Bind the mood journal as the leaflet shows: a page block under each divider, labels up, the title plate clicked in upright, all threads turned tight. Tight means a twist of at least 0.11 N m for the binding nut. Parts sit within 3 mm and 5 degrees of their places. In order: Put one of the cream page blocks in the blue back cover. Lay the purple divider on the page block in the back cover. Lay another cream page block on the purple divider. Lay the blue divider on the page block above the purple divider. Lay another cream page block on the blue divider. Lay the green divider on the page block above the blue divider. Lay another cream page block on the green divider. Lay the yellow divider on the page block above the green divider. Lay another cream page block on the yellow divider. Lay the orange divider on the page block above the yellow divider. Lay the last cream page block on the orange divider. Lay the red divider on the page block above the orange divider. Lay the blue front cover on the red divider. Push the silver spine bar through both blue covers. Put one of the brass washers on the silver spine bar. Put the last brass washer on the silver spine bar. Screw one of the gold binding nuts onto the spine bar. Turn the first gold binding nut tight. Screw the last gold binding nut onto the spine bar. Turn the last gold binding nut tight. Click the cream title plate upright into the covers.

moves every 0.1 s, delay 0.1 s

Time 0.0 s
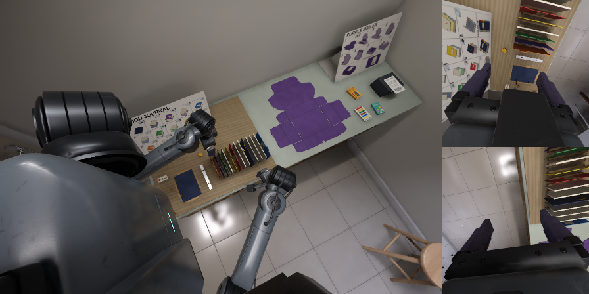C572 R546702272500600500458500591094e507651190 L482695317500600500542500409094e412645261 E565572

hold
B500499502
B500498508
B499496515
B498493523
B498491530
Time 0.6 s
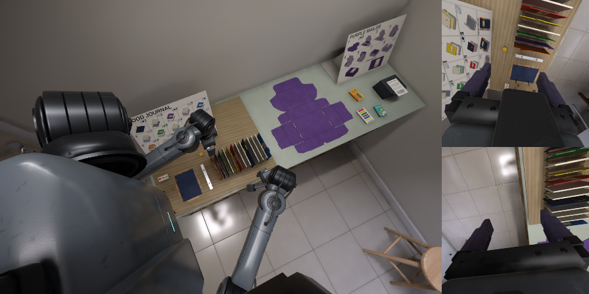C572 R545702272500600500458500591094e507651190 L482694317500600500542500409094e411645261 E565572

B498489537
B498487544
B498485550
B497484556
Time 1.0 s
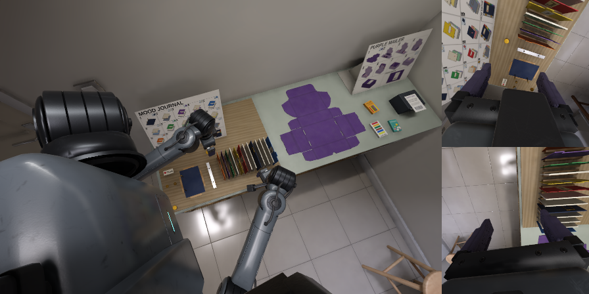C573 R546699269500600500456500590094e509648186 L482691312500600500544500410094e412641255 E565572

B497482561
B497481566
B497480570
B497478574
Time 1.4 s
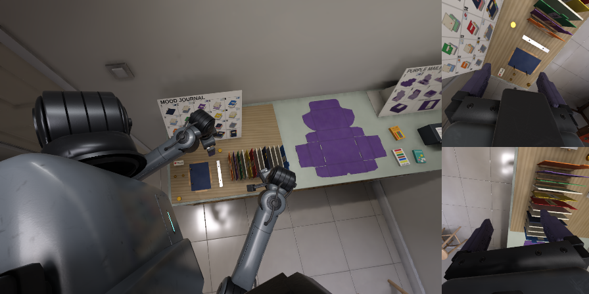C572 R546699274500600500456500590094e510648191 L482692317500600500544500410094e413642259 E565572

B496477576
B496477579
B497477580
B497476582
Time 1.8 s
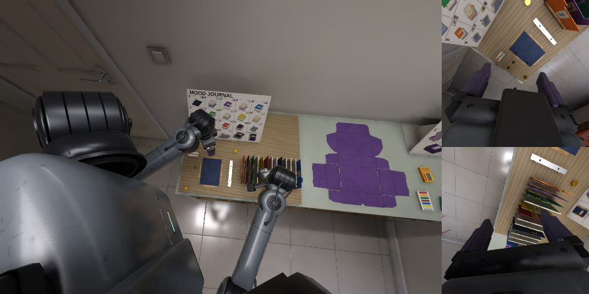C571 R545698274500600500455500589094e509646191 L480690317500600500545500411094e412640259 E565572

B496476581
B496476580
B497476579
B497477578
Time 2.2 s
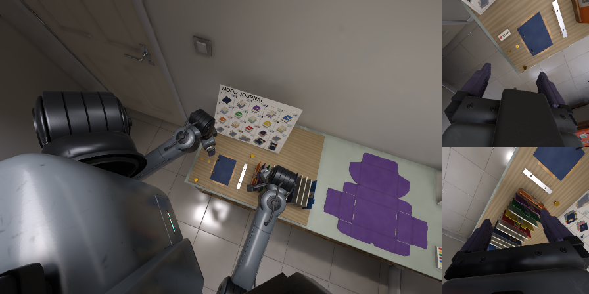C572 R540701275500600500456500590094e503650192 L476694319500600500544500410094e407644261 E565572

B497478575
B497479572
B497480568
B497482563
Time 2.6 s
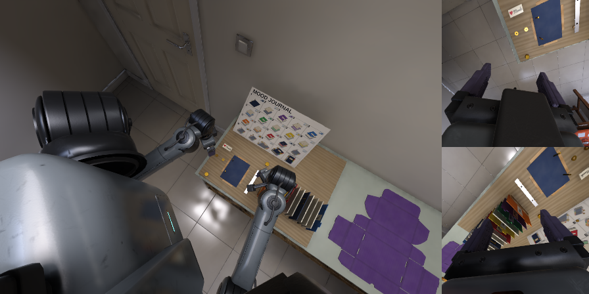C572 R544699273500600500456500590094e507648190 L479692316500600500544500410094e410642258 E565572

B497483558
B497485553
B498486547
B498488540
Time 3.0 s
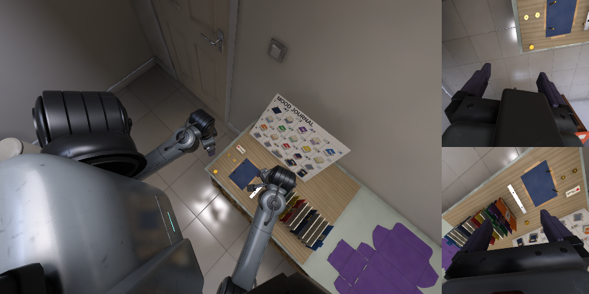C572 R544698274500600500456500590094e507647191 L480690317500600500544500410094e411640259 E565572

B498490533
B498493526
B499495519
B499497511
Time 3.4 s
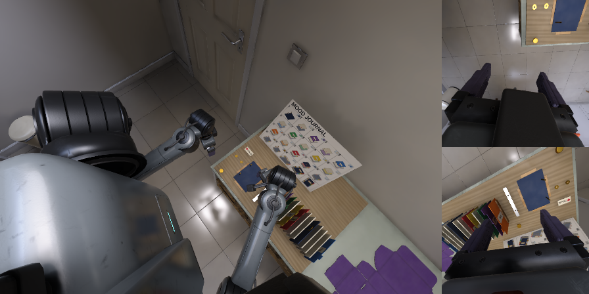C572 R549699271500600500458500591094e511648189 L486691315500600500542500409094e415642259 E565572

hold
hold
hold
hold
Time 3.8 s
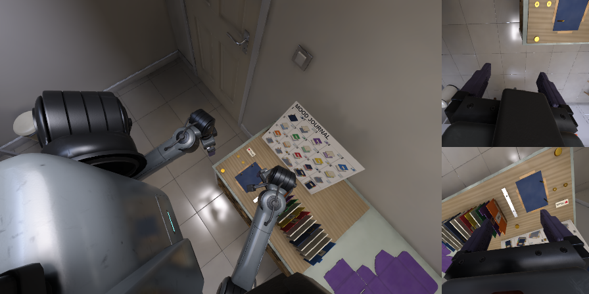C572 R545698273500600500459500591094e506647191 L482690318500600500541500409094e411641262 E565572

hold
E491510
E469506
E438500
E405492
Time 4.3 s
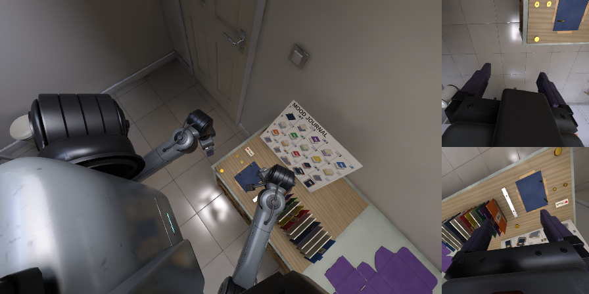C572 R549699271500600500457500590094e511648189 L485691315500600500543500410094e415642259 E563572

E379484
E362476
E357474
E364475
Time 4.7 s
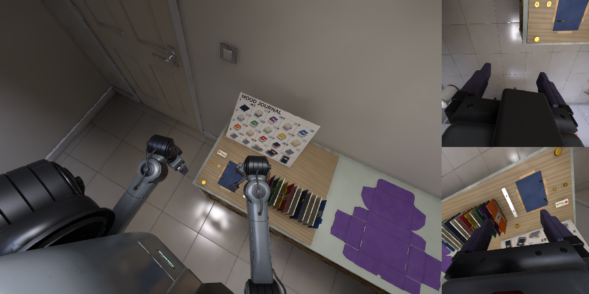C569 R526700288500600500423500564094e526649197 L450692301500600500577500436094e409643221 E536569

E384479
E413484
E448491
hold
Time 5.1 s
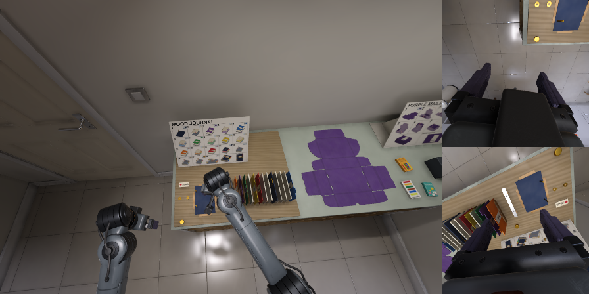C563 R501697296500600500401500512094e550646219 L430689266500600500599500488094e440640176 E505563

hold
hold
hold
hold
hold
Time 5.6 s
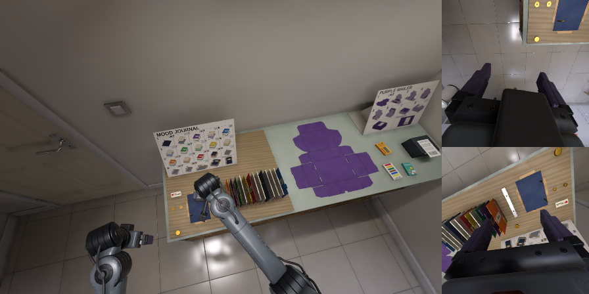C563 R489702289500600500400500500094e547651219 L422695250500600500600500500094e442645162 E500562

R503500500502495500460 L501499504501499500460
R506500499505488501460 L503498510502498500460
R510500499510480501460 L505498517504497500460
R513500498513473500500 L507497523506495501500
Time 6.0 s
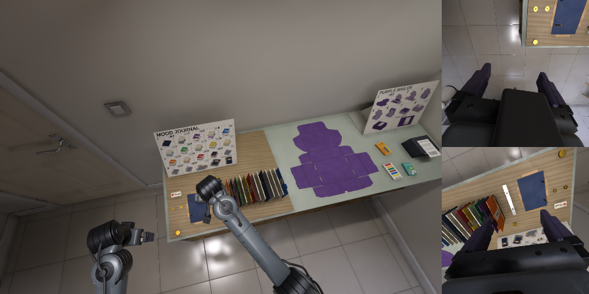C563 R490702288499600506401499487094e549652218 L422694253500600502600500502094e442646164 E500562

R517500498516467498500 L509496529507494501500
R518499499518464496460 L508495532508494501460
R519499499520464493460 L509494533509494501466
R518498499520464491460 L509495532508494501500
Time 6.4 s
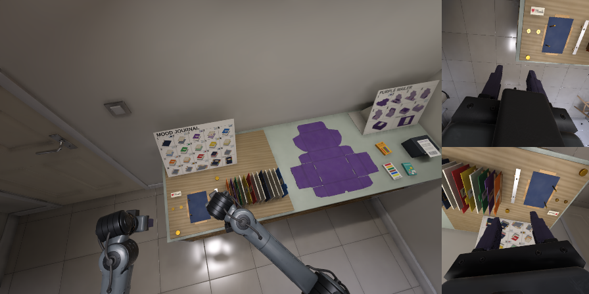C563 R498702288495595530420514441050e569653215 L426692266498599513599501511043e438648169 E500562

R517498498518467490470e560471540 L508495527507495500500
R515498498517471489500e547466544 L507496522506496500500
R514499497516474488500e533464546 L505497517505497500500
R514499498516477488500e519465546 L502498512503498500500
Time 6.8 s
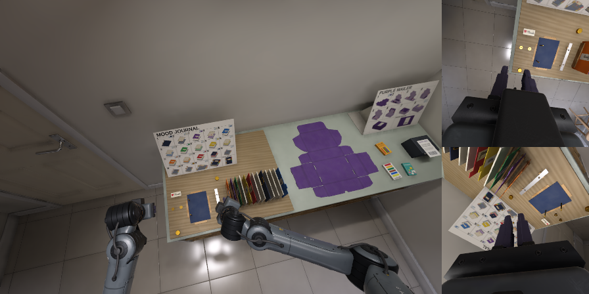C563 R505701287490585552461545420012e595641233 L429690277495597523598500519030e432650175 E500562

R514499498515479488500e506468542 L502499508502498500500
R514500496515479486500e493473539 L501499505
R514499497517479483500e481481535
R515499498518479482500e476493524 L500500500
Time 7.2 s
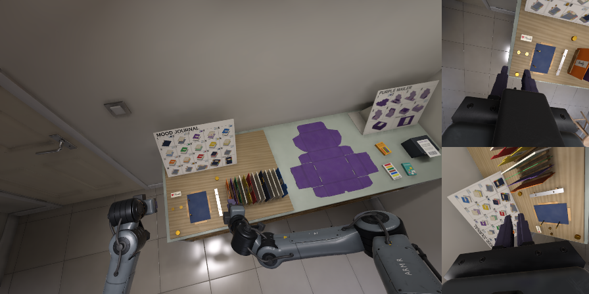C563 R511700286486573567499568426012e599627252 L430690281495597525598500521030e430651178 E500562

R516498497518481481500e473503513
R515498496519482480500e484515494
R513498497520482479500e509530460
R516498495521484476500e524535439
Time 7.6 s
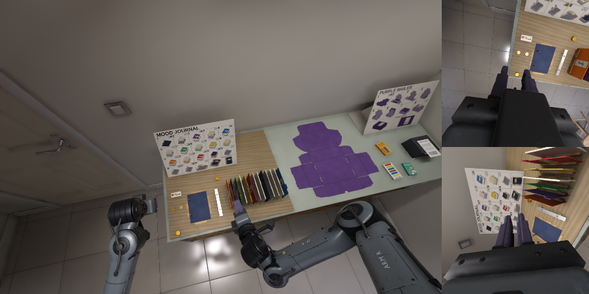C563 R517699285482556581540579454012e591626257 L430690281495597525598500521030e430651178 E500562

R520498494522485473500e522527441
R519497496524485471500e517519448
R519496495525486469500e512515453
R520496493526489468500e508512456
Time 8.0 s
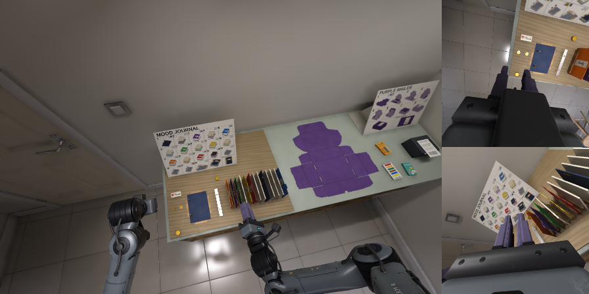C563 R527697283480531593581558498012e602639228 L430690280495597525598500521030e431651178 E500562

R519497493526491468500e504510460
R518497494523494470500e501508465
R515497495520497474500e498507471
R511498496515498481500e497505479
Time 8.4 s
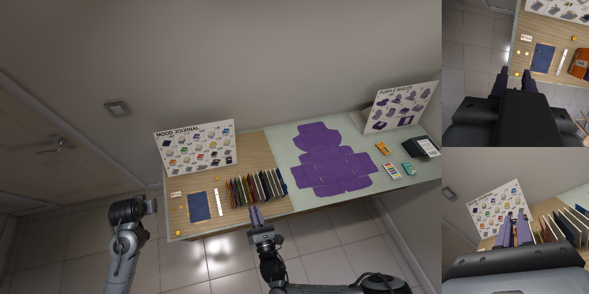C563 R534695280479508597597518519012e603642216 L430690280495597525598500521030e431651178 E500562

R507499497509499488500e498503487
R504499499504500494500e499502494
hold
hold
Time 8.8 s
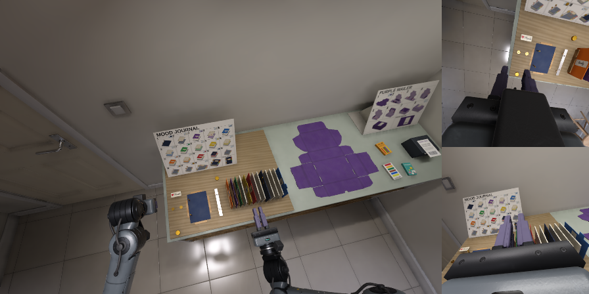C563 R536695279479500598598499521012e602644210 L430690280495597525598500521030e431651178 E500562

hold
hold
R499504500e499504499 L500504500e497503499
R499509500e499510499 L500509500e497508499
R500515500e500516500 L500515500e499515499
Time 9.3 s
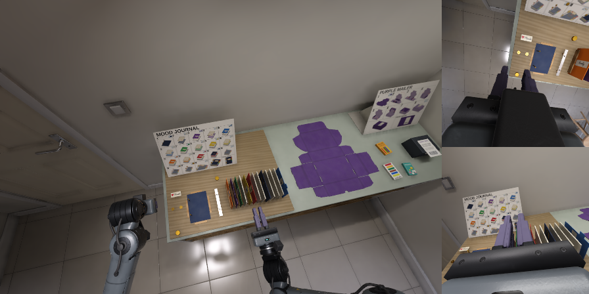C563 R536696279479500598598500521012e602645209 L430691280495597525598500521030e430652178 E500562

R501520500e499520500 L500520500e500519499
R500524500e497522499 L500524500e502520498
R500524500e497522499 L500524500e502520498
R500522500e498521500 L500522500e500520498
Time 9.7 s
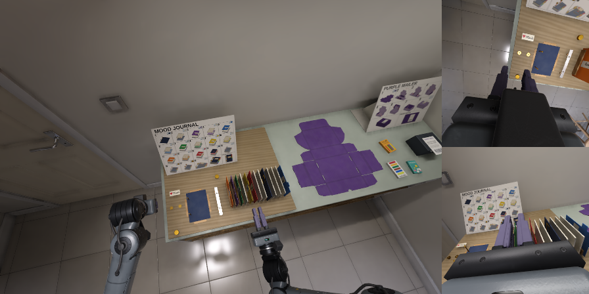C562 R536698285478500598598500522012e601644215 L429693285495597525598500521030e431651183 E500562

R500521501e499521500 L500521500e500520499
R500520501e499521500 L500520500e500520499
R500519500e500520500 L500519500e499520499
R500519500e500520500 L500519500e499519499
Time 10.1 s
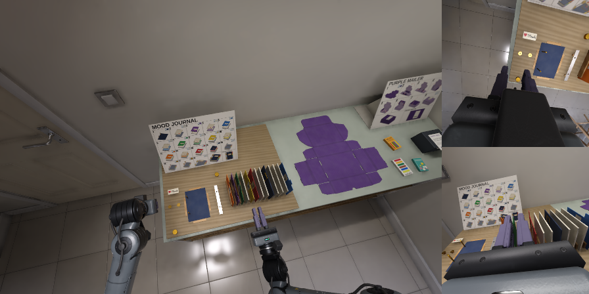C562 R535698282479500598598500521012e599644211 L429693283495597525598500521030e430651181 E500562

R500518500e500519500 L500518500e499519499
R500518500e500519500 L500518500e499519499
R500519500e500520500 L500519500e499519499
R500519500e500520500 L500519500e499520499
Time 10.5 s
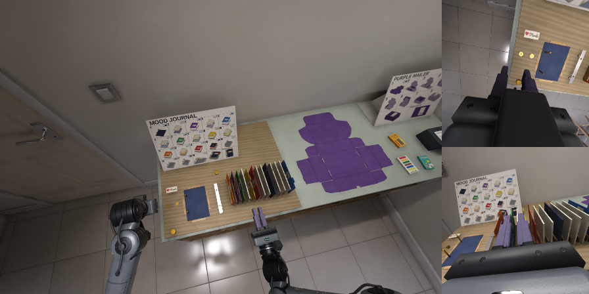C561 R533693284479500598598500521012e597639213 L427688285495597525598500520030e427646182 E500562

R500519500e500520500 L500519500e499520499
R500520500e500520500 L500520500e500520499
R500520500e500520500 L500520500e500520499
R500518500e501520501 L500518500e499520500
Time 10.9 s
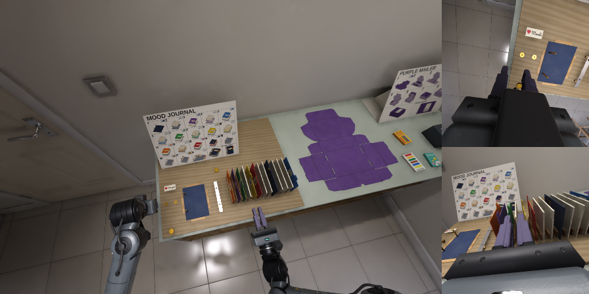C561 R536700283479500598598500521012e600646212 L429694283495597525598500521030e430653181 E500562

R500514500e503518502 L500514501e497520500
R500509500e503513501 L500509501e497514500
Le498505499
hold
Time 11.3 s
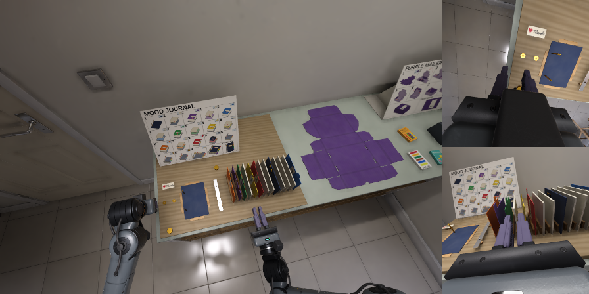C562 R540695288478500598598500522012e606644218 L434689288495597525598500522030e435651186 E500562

hold
hold
hold
R498502506e497502498
R495504514e494504496
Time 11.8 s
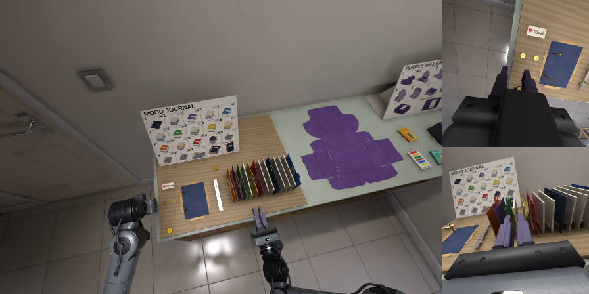C562 R540695288478500598598500522012e606644218 L434690288495597525598500522030e435651186 E500562

R493504521e492505495
R493504525e492505495
R494503522e493504497
R496501519e495502502
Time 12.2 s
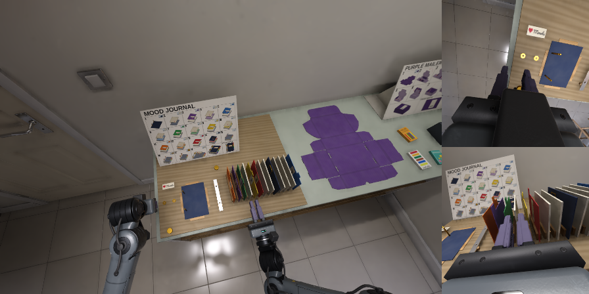C562 R537696296478500598598500522012e603645216 L434690288495597525598500522030e435651186 E500562

R496500516
R497500514
R498500508
R500500502
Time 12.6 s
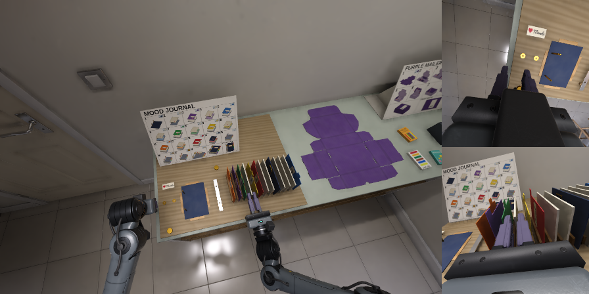C562 R536697304478500598598500522012e601646218 L434690288495597525598500522030e435651186 E500562

hold
hold
R500500500500500500487
hold
hold
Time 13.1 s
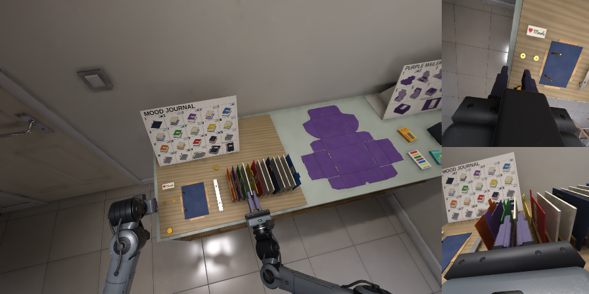C562 R536697304478500598598500522012e601646218 L434690288495597525598500522030e435651186 E500562

hold
hold
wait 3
R500499500
R500493500
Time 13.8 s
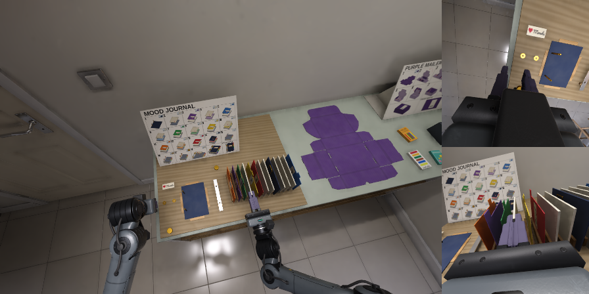C562 R536697305478500598598500522003e601646218 L434690288495597525598500522030e435651186 E500562

R500483500
R500470500
R500459500
R500453500
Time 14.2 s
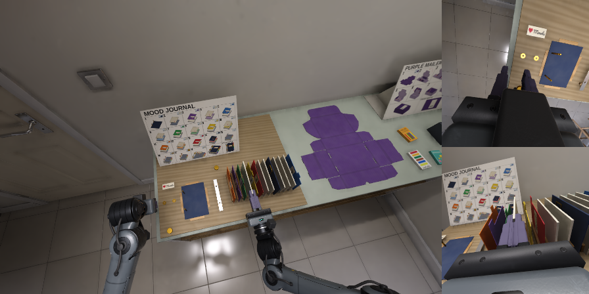C562 R536687304478501598598500522003e609642219 L434690288495597525598500522030e435651186 E500562

R499450500501500501500
R495453499500500504500e515489506
R491460498499500507500
R486478496498500512500
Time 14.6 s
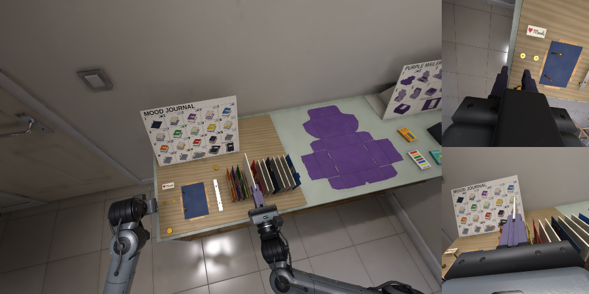C562 R535668304478501598598502522003e615638221 L434690288495597525598500522030e435651186 E500562

R481496494497500516500
R479503493497500517500
R479504494497500517500
R479505494497500517500
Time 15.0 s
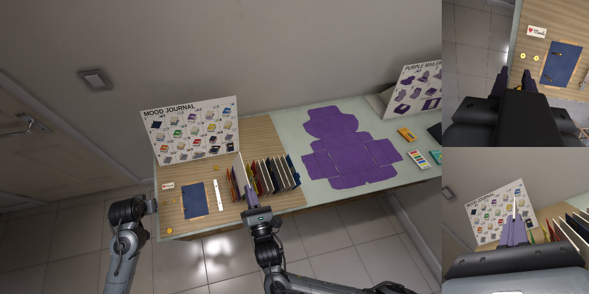C562 R527663302478500598595524521003e611641219 L434690288495597525598500522030e435651186 E500562

R479506494496500517500
R479509493495500517500
R480511493495500517500
R481515493495501517500
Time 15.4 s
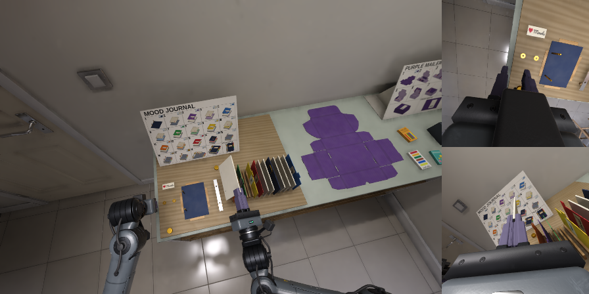C562 R517667299478501598583553518003e600647216 L434690288495597525598500522030e435651186 E500562

R481518494495501517500e477510495
R480519494495501517500
R480518494495501517500
R480519493495501517500
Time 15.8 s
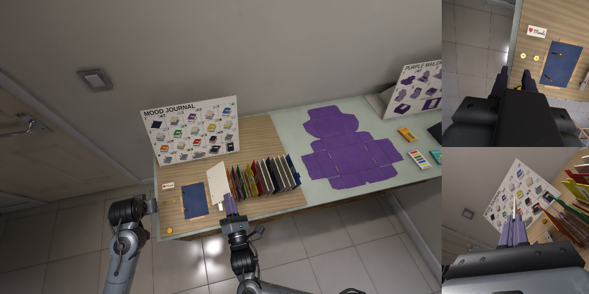C562 R508674296479503598566574512003e589651212 L434689288495597525598500522030e435651186 E500562

R481519493495501516500
R481519493495500516500
R480519494495500517500
R480518494495501517500
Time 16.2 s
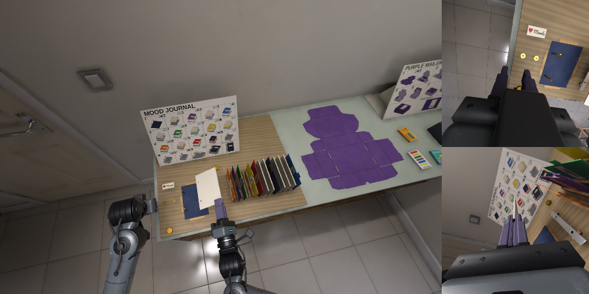C562 R501682293479504598548587506003e582653209 L434689288495597525598500522030e435651186 E500562

R480518493494501517500
R480518493494500516500
R481520493495500516500
R483521494496501515500
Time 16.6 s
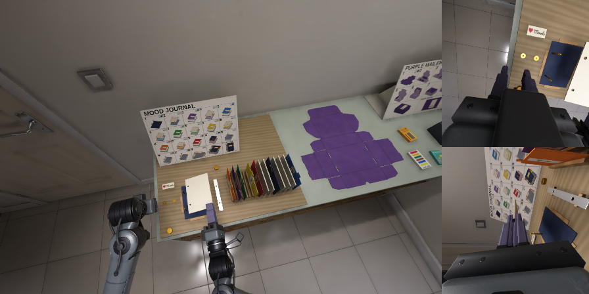C562 R492690290479507597524597498003e571654205 L434689288495597525598500522030e435651186 E500562

R485522495496501513500
R491520497497500507500
R498517500499500502500
R500510500
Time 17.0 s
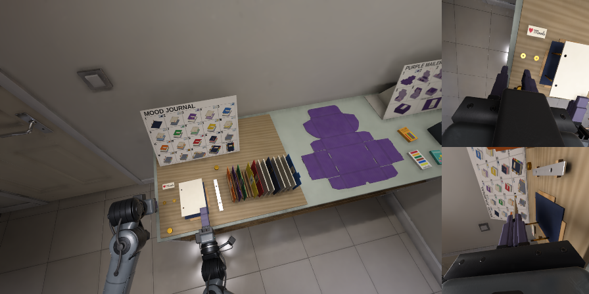C562 R486700288478509597506600492003e560654203 L434689288495597525598500522030e435651186 E500562

hold
hold
hold
R501504501
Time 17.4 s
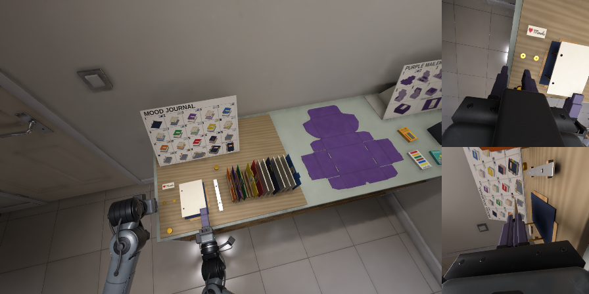C562 R485702288478509597506600492003e559654203 L434689288495597525598500522030e435651186 E500562

R501508502
R501511501
R500513500
R500513500
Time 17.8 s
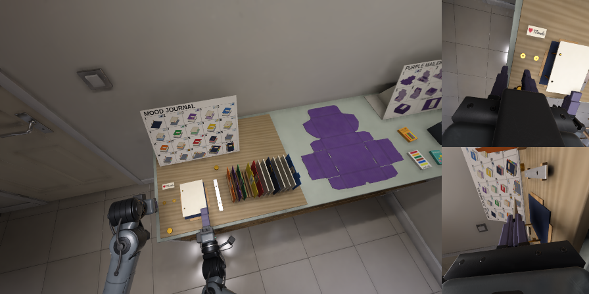C562 R486705288478508597506600493003e557653203 L434689288495597525598500522030e435651186 E500562

R500513500
R500512500
R500510500
R500507500
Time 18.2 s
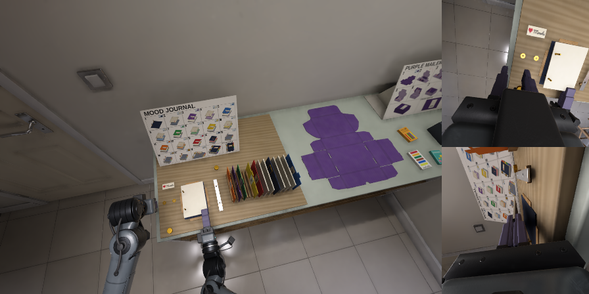C562 R486711288478508597506600493003e552653204 L434689288495597525598500522030e435651186 E500562

R500502500
hold
hold
R500500500500500500510
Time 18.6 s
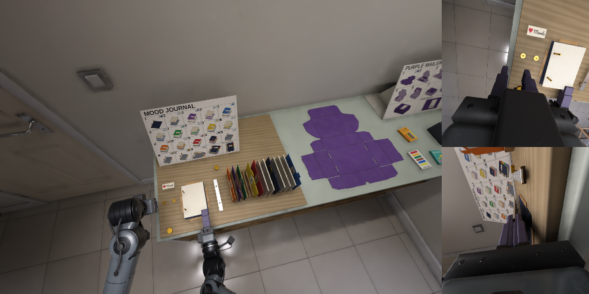C562 R486712288478509597506600492003e550652204 L434689288495597525598500522030e435651186 E500562

hold
hold
hold
hold
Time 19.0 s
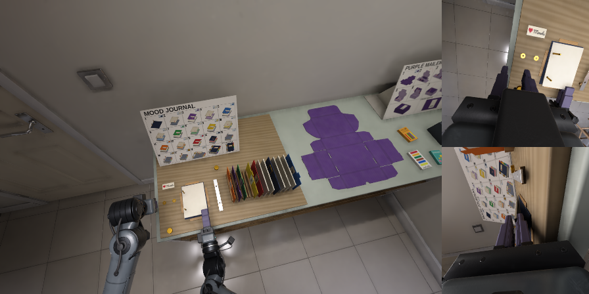C562 R486712288478509597506600492013e550652204 L434689288495597525598500522030e435651186 E500562

hold
R500500499
R502499492
R504498486
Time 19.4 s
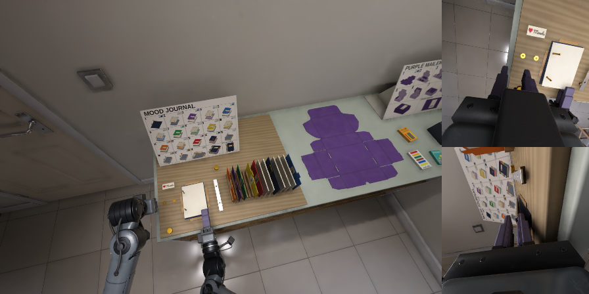C562 R486712287478509597506600492013e551652203 L434689288495597525598500522030e435651186 E500562

R510495483502500498500
R515492486505500495500e516502495
R520488494508499490500e521502501
R523486501509499487500e524502504
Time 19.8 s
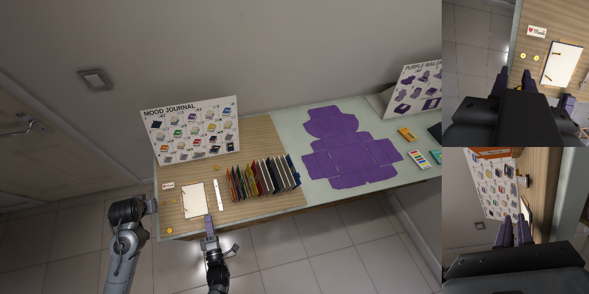C562 R492709281478504597514599499013e558653201 L434689288495597525598500522030e435650186 E500562

R521489504508500485500e521501505
R516494504505500483500e519501502
R513495504504500482500e518500499
R514495504504500482500e517500501
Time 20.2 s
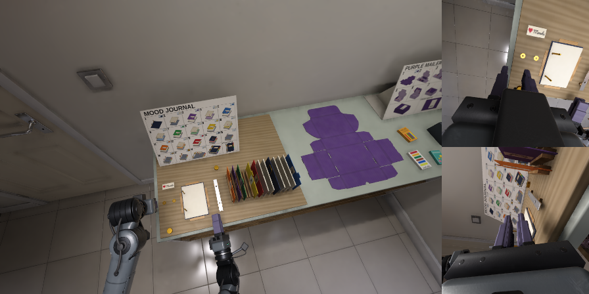C562 R499705283478501598535593507013e565654202 L434690288495597525598500522030e435651186 E500562

R515495504504500483500
R515496505504500483500
R514496505504500482500
R513495505504500482500e516498502
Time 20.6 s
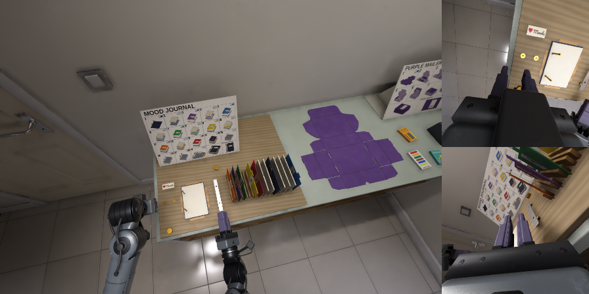C562 R506703285478501598559580513013e573654203 L434690288495597525598500522030e435651186 E500562

R514495504504500483500e515498498
R515496504504500483500e515498500
R514496504504500483500
R514495505504500483500
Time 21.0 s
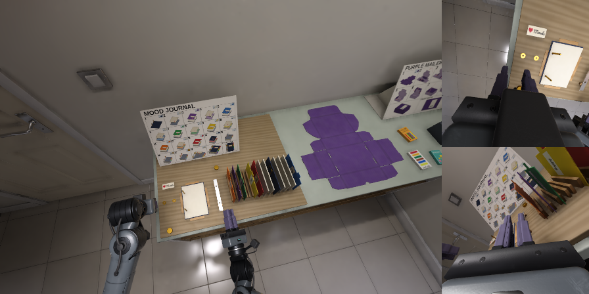C562 R512701287478501598578560517013e580653204 L434690288495597525598500522030e435651186 E500562

R514495505504500482500
R514495504504500482500
R514495504504500483500e514496498
R514496504504499483500e513496498
